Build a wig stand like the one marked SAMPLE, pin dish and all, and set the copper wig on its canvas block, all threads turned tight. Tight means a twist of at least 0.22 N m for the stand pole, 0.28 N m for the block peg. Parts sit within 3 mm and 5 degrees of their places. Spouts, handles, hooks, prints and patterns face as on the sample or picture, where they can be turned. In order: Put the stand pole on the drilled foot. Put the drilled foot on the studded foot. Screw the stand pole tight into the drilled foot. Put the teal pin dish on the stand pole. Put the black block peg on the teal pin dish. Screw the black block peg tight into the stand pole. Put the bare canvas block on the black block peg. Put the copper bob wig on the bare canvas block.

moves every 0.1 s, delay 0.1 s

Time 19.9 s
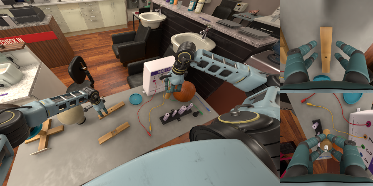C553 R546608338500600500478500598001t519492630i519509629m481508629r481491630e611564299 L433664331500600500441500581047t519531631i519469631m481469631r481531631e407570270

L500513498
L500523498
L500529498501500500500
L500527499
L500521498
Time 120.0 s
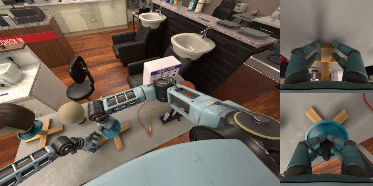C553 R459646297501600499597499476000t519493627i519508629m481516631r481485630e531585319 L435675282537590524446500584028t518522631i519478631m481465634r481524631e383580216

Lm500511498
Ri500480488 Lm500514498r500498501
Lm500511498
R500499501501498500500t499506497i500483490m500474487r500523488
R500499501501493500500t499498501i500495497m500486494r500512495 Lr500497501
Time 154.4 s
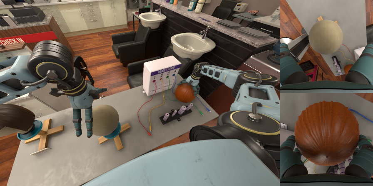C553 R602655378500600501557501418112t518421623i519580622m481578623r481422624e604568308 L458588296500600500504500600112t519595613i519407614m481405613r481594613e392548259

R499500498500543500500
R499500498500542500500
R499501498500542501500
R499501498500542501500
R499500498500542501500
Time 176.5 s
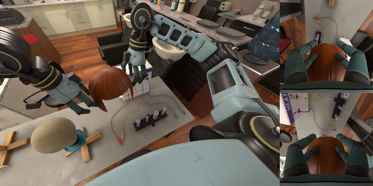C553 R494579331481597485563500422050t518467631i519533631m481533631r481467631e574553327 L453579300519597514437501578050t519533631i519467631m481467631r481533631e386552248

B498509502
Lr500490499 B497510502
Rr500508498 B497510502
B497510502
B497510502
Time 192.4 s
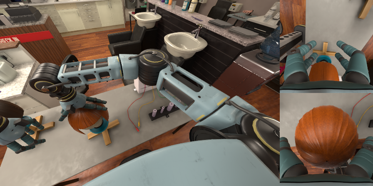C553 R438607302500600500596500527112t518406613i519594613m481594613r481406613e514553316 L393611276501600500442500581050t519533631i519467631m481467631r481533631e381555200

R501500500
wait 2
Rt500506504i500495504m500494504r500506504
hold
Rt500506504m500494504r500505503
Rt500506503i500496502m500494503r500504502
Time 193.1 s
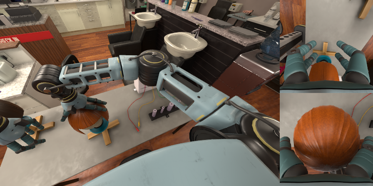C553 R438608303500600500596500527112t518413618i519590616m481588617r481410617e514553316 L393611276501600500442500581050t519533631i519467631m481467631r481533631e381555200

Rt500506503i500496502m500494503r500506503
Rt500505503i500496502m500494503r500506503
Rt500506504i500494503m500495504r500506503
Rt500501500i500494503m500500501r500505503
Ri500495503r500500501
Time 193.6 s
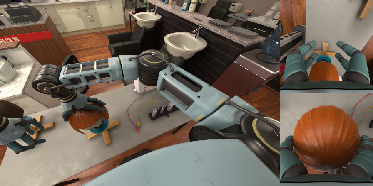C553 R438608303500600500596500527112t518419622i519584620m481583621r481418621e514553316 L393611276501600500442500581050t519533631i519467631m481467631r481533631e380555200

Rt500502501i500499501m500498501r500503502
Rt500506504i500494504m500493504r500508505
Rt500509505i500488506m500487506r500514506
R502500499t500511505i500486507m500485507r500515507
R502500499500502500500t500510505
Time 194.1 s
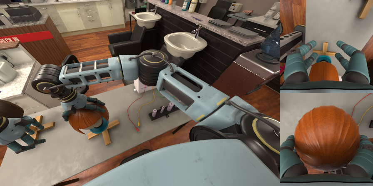C553 R438607303500600500596500527112t519421623i519582621m481582621r481420622e513553316 L393611276501600501442500581050t519533631i519467631m481467631r481533631e380555200

R502501500500504500500r500513506
R502501500500506500500
R502501500500507500500i500487507
R502500499500507500500
R502501499500506500500
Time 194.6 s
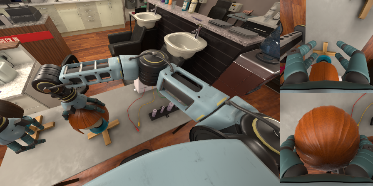C553 R438607303500600500598500520112t519421623i519582621m481582621r481420622e514553316 L393611276501600501442500581050t519533631i519467631m481467631r481533631e380555200

hold
hold
hold
Rt500507504i500490506m500489506r500509505 Lt500506500i500494500m500494500r500506500
Rt500502501i500497502m500497502r500503502 Lt500518500i500482500m500482500r500518500
R501500500t500499499i500501499m500501499r500499499 Lt500529500i500471500m500471500r500529500
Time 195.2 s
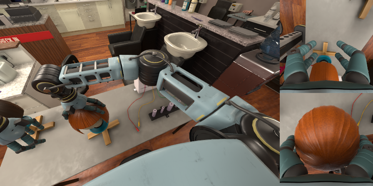C553 R438607303500600500599500517112t519421622i519582621m481582621r481420622e514553316 L393611276501600501442500581054t519536631i519465631m481465631r481535631e380555200

Rt500497498i500504498m500504498r500497498 Lt500525500i500471500m500471500r500529500
R502495500t500494497i500506497m500506497r500495497 Lt500517499i500480499
R502488499t500486491i500513491m500513491r500486490 Lm500490499
R502475499i500510493m500510493r500488492
R502462499t500492494i500506495m500506495 Lt500501500
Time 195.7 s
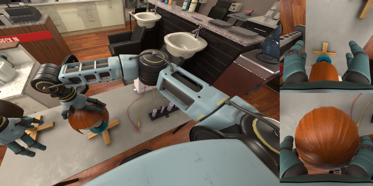C553 R438605303500600500599500517112t519410616i519591616m481591616r481413618e514551316 L393610276501600500442500581112t519565631i519435631m481434631r481566631e381555200

R502450499
R502443499
R502443499
R502449499
R501461499e497475490
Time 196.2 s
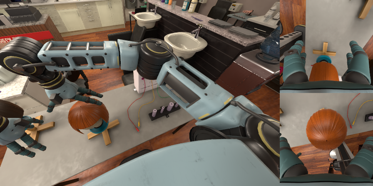C553 R438585303500600500599500517112t519405613i519595612m481594613r481406613e513541314 L393610276501600500442500581112t519566631i519434631m481434631r481566631e380555200

R501473498e498478491
R502485499e499486494
hold
hold
hold
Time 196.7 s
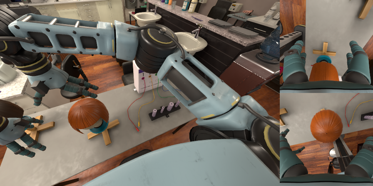C553 R438575302500600500599500517112t519405613i519595612m481594613r481406613e513535312 L393610276501600500442500581112t519566631i519434631m481434631r481566631e380555200

hold
hold
hold
hold
hold
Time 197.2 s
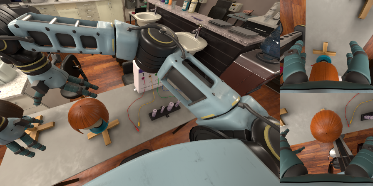C553 R438575302500600500599500517112t519405613i519595612m481594613r481406613e513535312 L393610276501600500442500581112t519566631i519434631m481434631r481566631e380555200

hold
hold
hold
hold
hold
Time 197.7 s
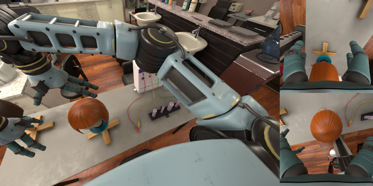C553 R438575302500600500599500517112t519405613i519595612m481594613r481406613e513535312 L393610276501600500442500581112t519566631i519434631m481434631r481566631e380555200

done
